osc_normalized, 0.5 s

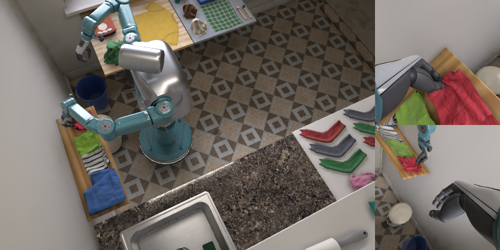R 340 -331 1112, 0 0 -100, 94 35 0, 15, tips 15 32 124, 21 62 125, 4 62 125. L 557 -36 958, -27 0 -96, -96 -1 27, 0, tips 13 -39 125, 21 -52 126, 4 -51 125. Base. Camera 257 864 2539, -19 -35 -92, -91 41 3

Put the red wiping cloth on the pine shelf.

[0.000, 0.000, 0.000, 0.000, 0.000, 0.000, 0.69, 0.000, 0.000, 0.000, 0.000, 0.000, 0.000, 0.000, 0.000, 0.000, -0.014, 0.000, 0.062, -0.002, -0.048, -0.001, 0.29, -0.007, 0.174, 0.030, 0.004, -0.143, 0.014, -0.002, -0.112, 0.011, 0.000, 0.000, 0.000]
